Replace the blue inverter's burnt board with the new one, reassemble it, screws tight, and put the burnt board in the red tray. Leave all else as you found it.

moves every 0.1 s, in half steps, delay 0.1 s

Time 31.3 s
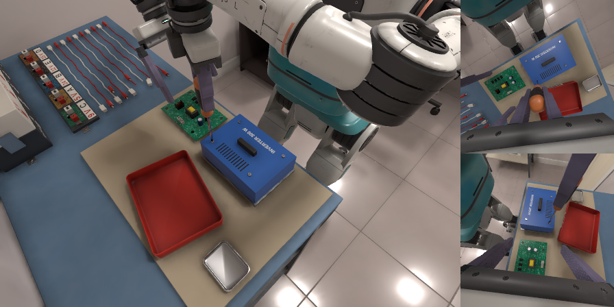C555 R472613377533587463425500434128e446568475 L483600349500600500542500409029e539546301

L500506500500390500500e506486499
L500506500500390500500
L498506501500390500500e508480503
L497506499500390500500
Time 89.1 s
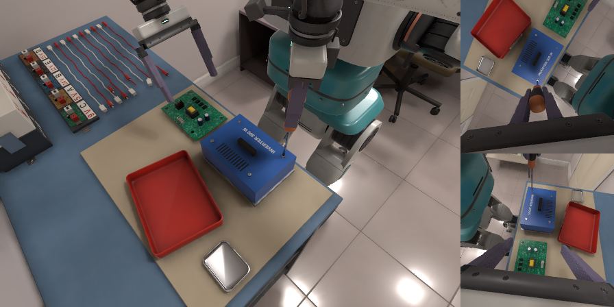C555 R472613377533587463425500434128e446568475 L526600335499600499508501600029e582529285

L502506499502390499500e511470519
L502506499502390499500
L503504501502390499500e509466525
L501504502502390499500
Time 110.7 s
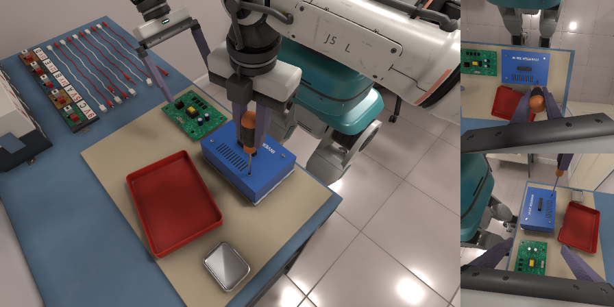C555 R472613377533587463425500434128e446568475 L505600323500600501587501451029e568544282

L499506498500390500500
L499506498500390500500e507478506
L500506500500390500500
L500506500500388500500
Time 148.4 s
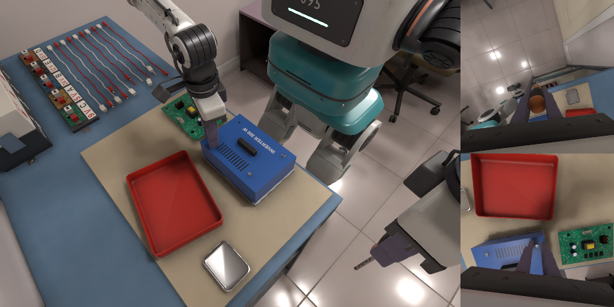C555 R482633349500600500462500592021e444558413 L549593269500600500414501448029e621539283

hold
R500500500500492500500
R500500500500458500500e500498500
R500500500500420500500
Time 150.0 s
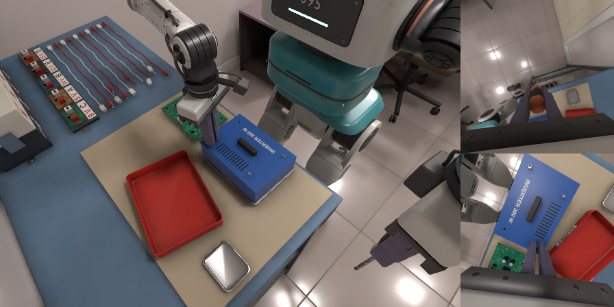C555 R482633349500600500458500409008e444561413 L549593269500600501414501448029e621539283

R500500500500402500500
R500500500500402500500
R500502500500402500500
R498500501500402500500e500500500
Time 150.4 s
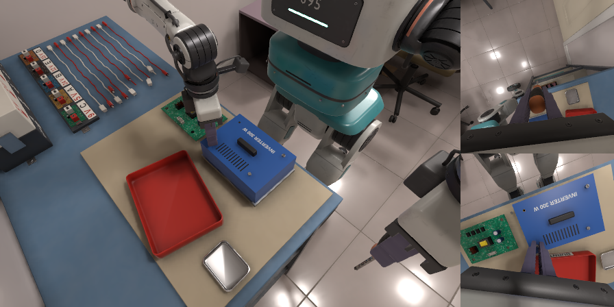C555 R482633349500600500532500405008e444562413 L549593269500600500414501448029e621540283

R498500501500402500500
R500500500499408498500
R500500500500442500500
R500496500
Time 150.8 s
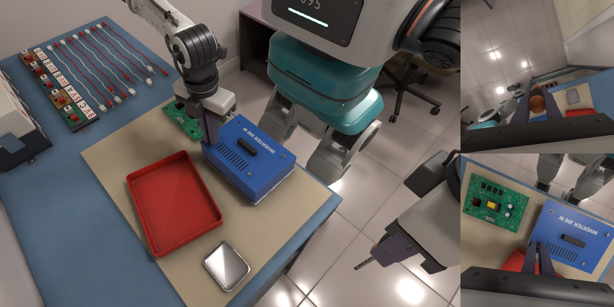C555 R482633349500600500585500447008e444563413 L549593269500600500414501448029e621539283

R500494500500498500500
R500494500
hold
hold
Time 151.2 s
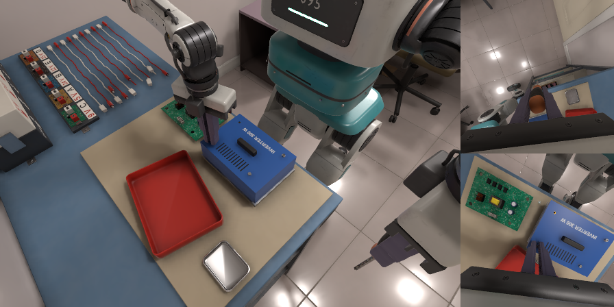C555 R482632349500600500587500450008e444563413 L549593269500600500414501448029e621539283

R500500500
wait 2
R500498500500546500500e499494503
R500496500500592500500
R500496500500608500500e499492503
R500496500500610500500
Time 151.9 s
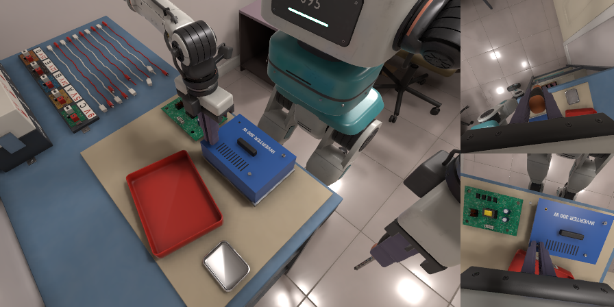C555 R482632349500600500572500431008e444562413 L549593269500600500414501448029e621539283

R500496500500608500500e501486502
R500496500500608500500
R500494500500608500500
R500494500500600500500
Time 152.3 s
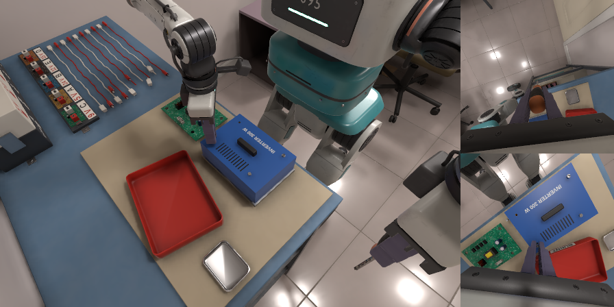C555 R482631349500600500486500401008e444560413 L549593269500600501414501448029e621539283

R500496500500562500500
R500496504500524500500
R495486528500516500500
R490478552500524500500
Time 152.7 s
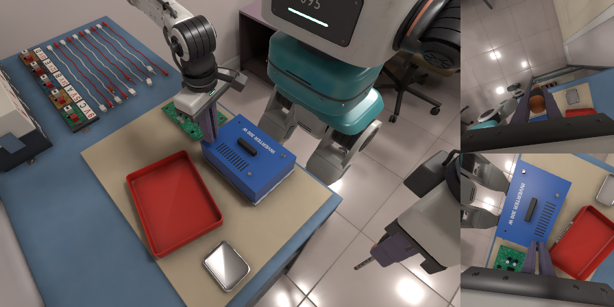C555 R482630349500600499441500419008e444559414 L549593269500600501414501448029e621539283

R490496561502528499500e485490555
R491524559502526499500
R494558535502514499500
R498582512
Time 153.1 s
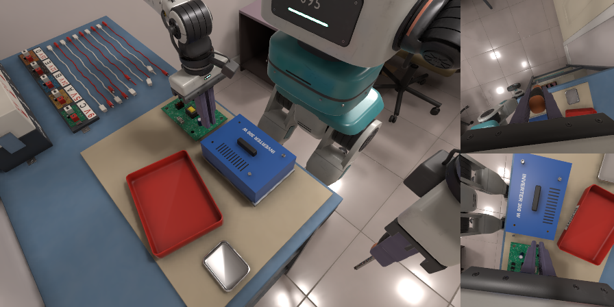C555 R480630361500600499426500432008e440558425 L549593269500600501414501448029e621539283

R500582500501500502500
R500568500
R500544500
R500524500
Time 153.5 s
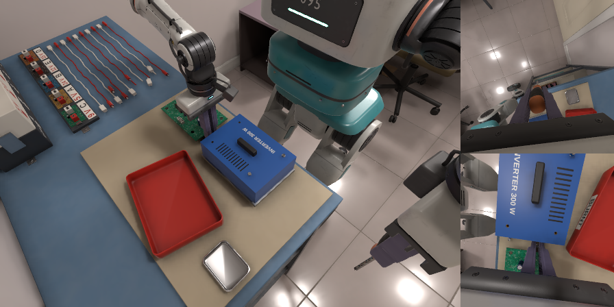C555 R480647363500600500425500434008e440567425 L549593269500600501414501448029e621539283

R499510498
R500504500500500500513
hold
hold
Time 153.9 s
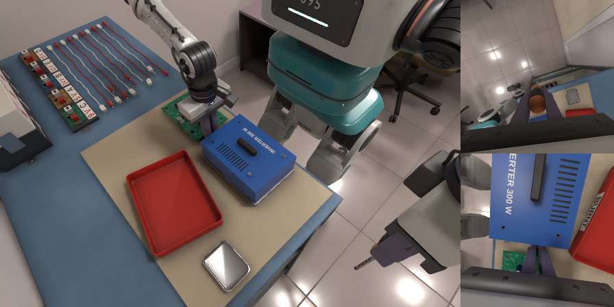C555 R480650363500600500425500433008e440569425 L549593269500600500414501448029e621539283

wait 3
R500500500
hold
hold
R500488500
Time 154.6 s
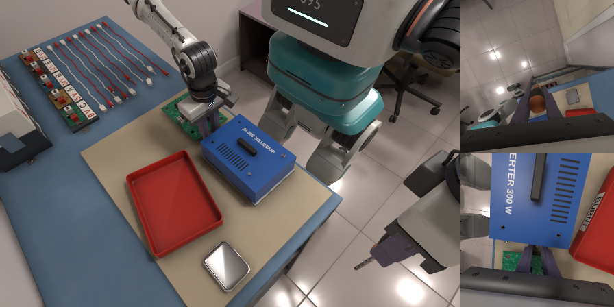C555 R480650363500600500425500433021e440569425 L549593269500600500414501448029e621539283

R500474500
R500456500e501470502
R500438500
R500426500
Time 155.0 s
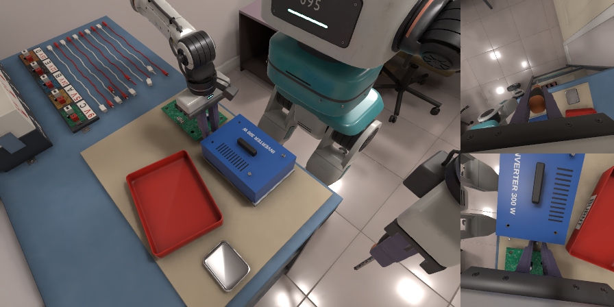C555 R480643363500600500425499434021e440566425 L549593269500600501414501448029e621540283

R503424497500502500500
R515440478502512499500
R527458458502520499500
R537476440500528500500
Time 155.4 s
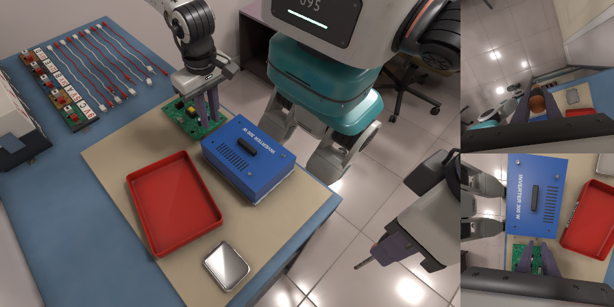C555 R482628359500600500421500438021e441558424 L549593269500600500414501448029e621540283

R542486432500532500500e528482424
R546492430500532500500
R546498430498532501500
R546502430497534499500
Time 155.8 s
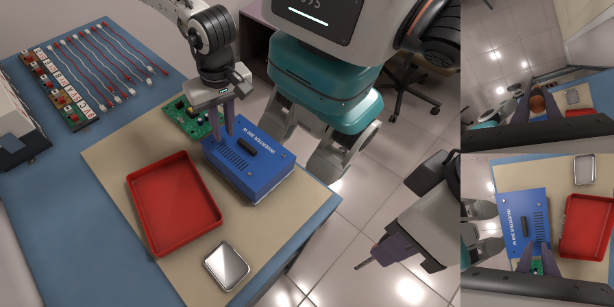C555 R490625346500600501410500456021e447554407 L549593269501600500414501448029e621539283

R545502428497534499500
R544508431500532500500
R540512437500528500500e548500444
R530516454498520501500
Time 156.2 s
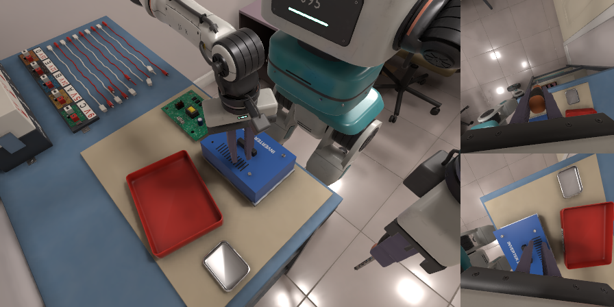C555 R502626329500600501401500483021e457555391 L549593269501600500414501448029e621539283

R519516472498520501500
R507510486497554499500
R500504496497590499500
R500500500498604501500e500486504
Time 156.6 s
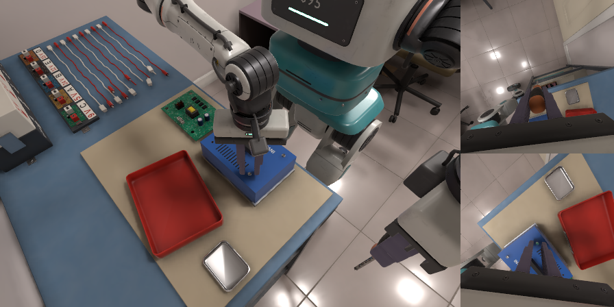C555 R505629323500600500401500517021e463556385 L549593269500600500414501448029e621539283

R500500500500608500500
R500500500500610500500
R500502500500602500500e503486501
R501504502500562500500
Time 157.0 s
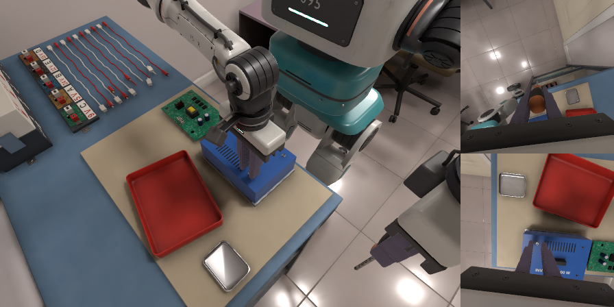C555 R505629323500600500445500584021e464554385 L549593269500600501414501448029e621539283

R500506500
R500506500500502500500
R500504500
hold
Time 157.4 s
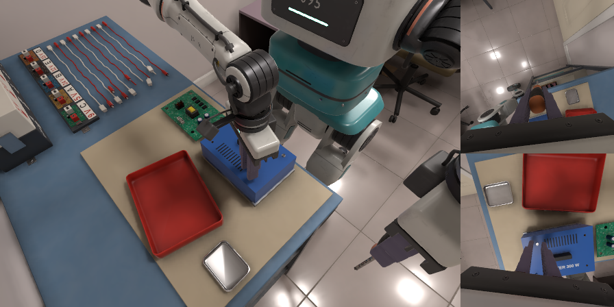C555 R505630323500600500461500592021e464553385 L549593269500600500414501448029e621539283

hold
R500508500499500498500
R498514501
R498514501
R500512500
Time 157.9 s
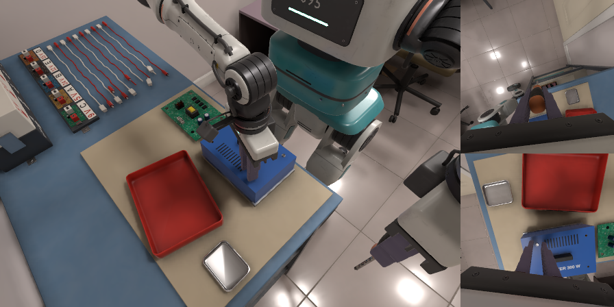C555 R505631323500600500461500592021e463554385 L549593269500600500414501448029e621539283

hold
hold
R500500500500500500479
hold
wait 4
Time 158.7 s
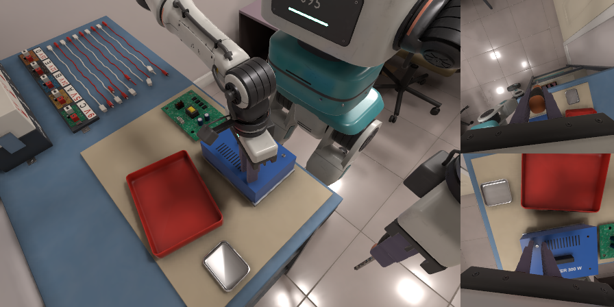C555 R505633323500600500461500592021e463555385 L549593269500600500414501448029e621539283

hold
hold
R500498500500494500500
R500498500500458500500
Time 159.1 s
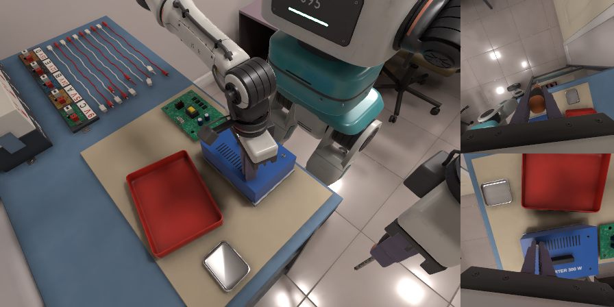C555 R505633323501600500461501592008e463555385 L549593269500600501414501448029e621539283

R500498500500420500500
R500498500500406500500e501506497
R500500500500402500500
R500500500498402501500
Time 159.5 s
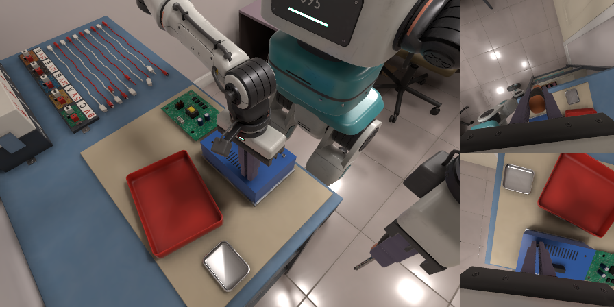C555 R505633323501600500422501562008e463556385 L549593269500600501414501448029e621539283

R500500500498402501500e498504501
R498500501500402500500
R498500501501402502500
R498500501501402502500
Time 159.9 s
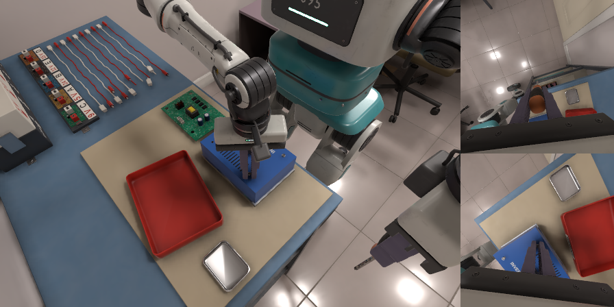C555 R505633323501600500400501491008e463558385 L549593269500600500414501448029e621539283

R498500501500400500500e500502500
R498500501500400500500
R500500500500402500500
R500500500500402500500
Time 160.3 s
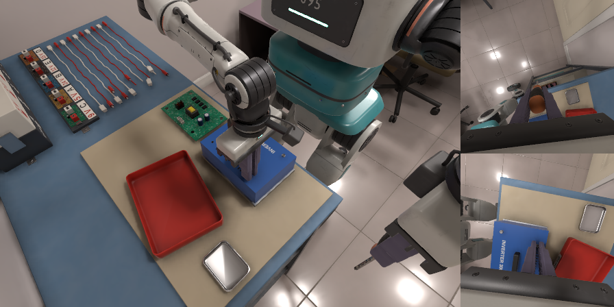C555 R505633323501600500434500425008e463560385 L549593269500600501414501448029e621540283

R500500500498402501500e498504501
R500500500498402501500
R500500500500402500500
R500500500500402500500e500502500
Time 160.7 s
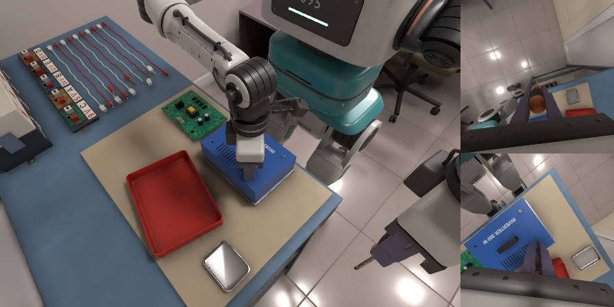C555 R505633323500600500504500400008e462561385 L549593269500600500414501448029e621539283

R500500500500400500500
R500500500500400500500
R500500500500408500500
R500498500500444500500
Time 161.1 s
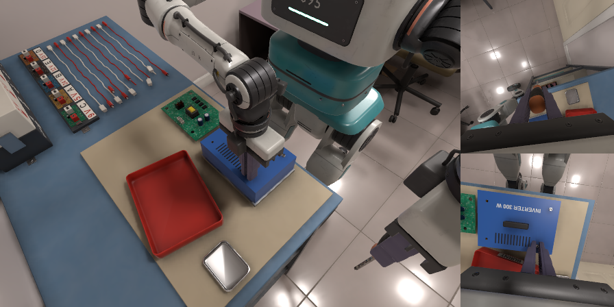C555 R505633323500600500572500430008e462563385 L549593269500600500414501448029e621539283

R500496500
R500494500
R500494500500500500500e499488503
R500496500
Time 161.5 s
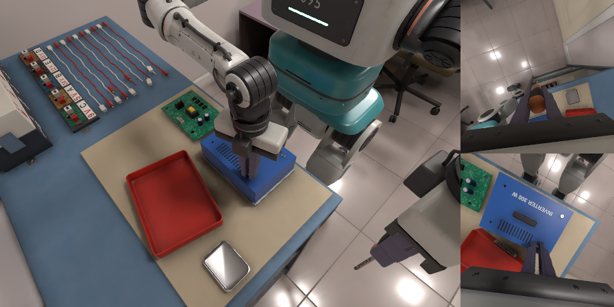C555 R505632323500600500587500450008e462563385 L549593269500600500414501448029e621539283

hold
hold
R500498500500546500500
R500496500500592500500
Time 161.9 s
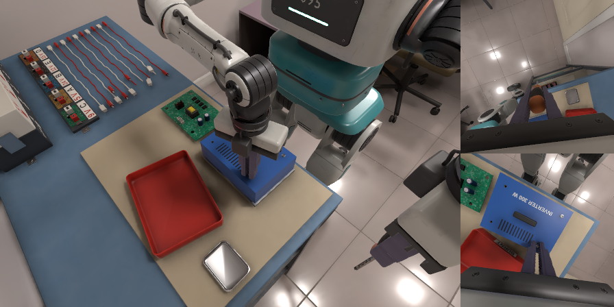C555 R505632323500600500587500450008e462562385 L549593269500600500414501448029e621539283

R500496500500608500500e499492503
R500496500500610500500
R500496500500608500500
R500496500500608500500e499490503
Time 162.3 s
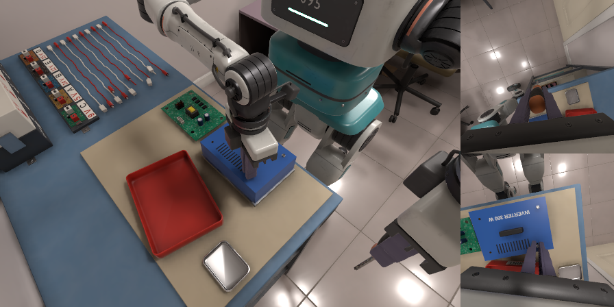C555 R505631323500600500528500404008e462561385 L549593269500600501414501448029e621539283

R500496500500608500500
R500496500500602500500e501486502
R500496500500562500500
R496494500500522500500
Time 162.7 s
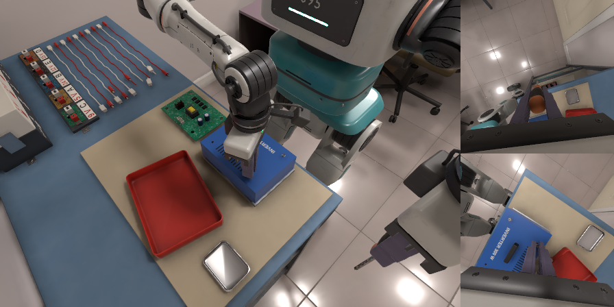C555 R505630323500600499449500414008e462558385 L549593269500600500414501448029e621539283

R476488495500512500500
R452486490500518500500
R439506490500522500500
R438534488500522500500
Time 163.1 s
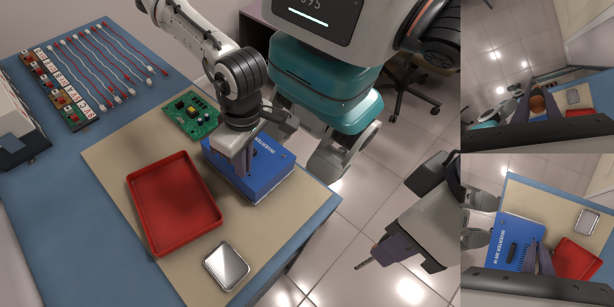C555 R499628322500600500436500423008e461557387 L549593269500600500414501448029e621539283

R450560489500518500500
R468572492500512500500
R483568496e499528498
R493556499499502503500
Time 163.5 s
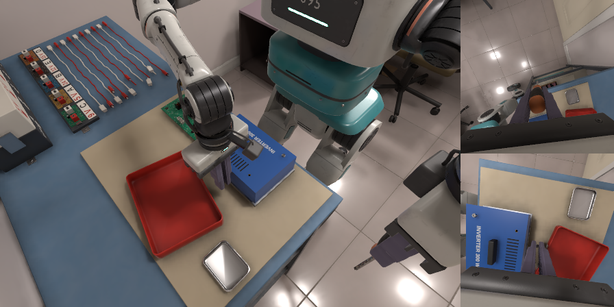C555 R489640320501600500426501433008e459564389 L549593269500600500414501448029e621539283

R498540501
R500526500
R500514500
R502506499499500498513
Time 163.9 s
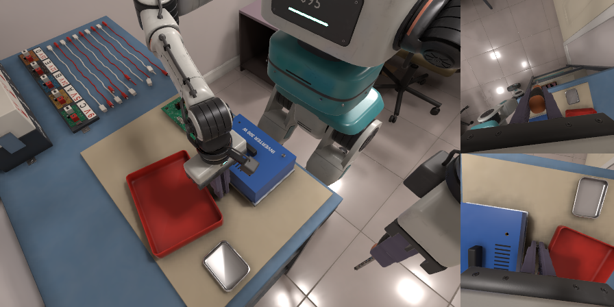C555 R488649320500600500425500434008e459568388 L549593269500600500414501448029e621539283

hold
R500500500
hold
hold
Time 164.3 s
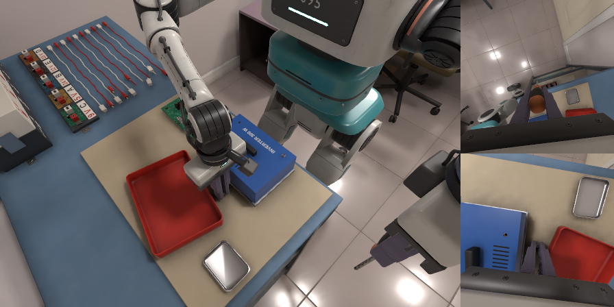C555 R488650320500600499425500434018e459569388 L549593269500600501414501448029e621539283

hold
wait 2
R500488500
R500472500
R500450500
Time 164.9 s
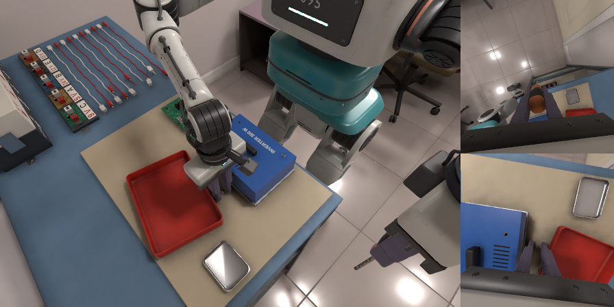C555 R488649320500600499425500434021e459568388 L549593269500600501414501448029e621539283

R501434502
R511422506500504500500
R527420512501506502500e506450499
R555432522503510501500
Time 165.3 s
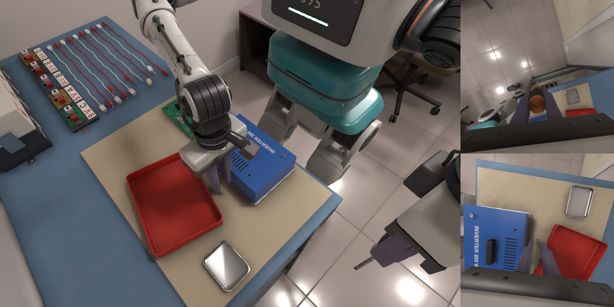C555 R489635320500600499424499434021e458562389 L549593269500600501414501448029e621539283

R580448533502514499500
R593470538499518498500
R596492541500520500500e520482485
R598508540502518499500e527486477
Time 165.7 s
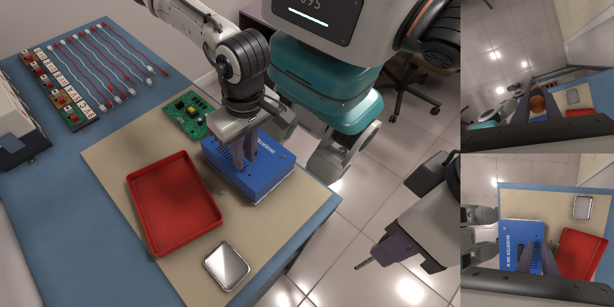C555 R505623327500600499418499443021e461554388 L549593269500600501414501448029e621539283

R593520538502518499500
R567524528502514499500
R542524517501516497500
R518516507499550498500
